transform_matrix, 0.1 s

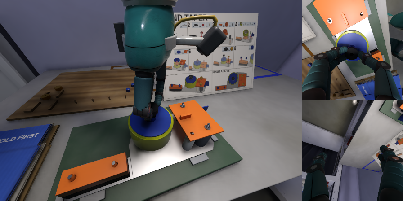R 343 -250 275, 32 -12 -94, 35 94 0, 126, tips 0 -75 146, 12 74 147, -12 74 147. L 312 110 117, 2 1 -100, -97 -26 -2, 24, tips 0 20 145, 12 -20 146, -12 -21 146. Base. Head 28 40. Camera 183 40 255, 68 36 -64, 47 -88 0
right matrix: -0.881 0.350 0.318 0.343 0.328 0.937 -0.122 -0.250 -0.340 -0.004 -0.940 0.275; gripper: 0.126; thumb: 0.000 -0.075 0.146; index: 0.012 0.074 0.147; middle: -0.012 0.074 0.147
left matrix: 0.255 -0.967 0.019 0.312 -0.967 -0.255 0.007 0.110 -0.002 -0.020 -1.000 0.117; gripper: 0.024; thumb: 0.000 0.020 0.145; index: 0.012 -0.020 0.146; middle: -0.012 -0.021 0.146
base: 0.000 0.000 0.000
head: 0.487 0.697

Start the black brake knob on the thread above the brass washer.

right matrix: -0.881 0.350 0.317 0.344 0.328 0.937 -0.123 -0.250 -0.340 -0.004 -0.941 0.275
left matrix: -0.227 -0.974 0.019 0.312 -0.974 0.227 -0.003 0.112 -0.001 -0.019 -1.000 0.116; gripper: 0.009; thumb: 0.000 0.007 0.140; index: 0.012 -0.012 0.144; middle: -0.012 -0.012 0.143
head: 0.487 0.696
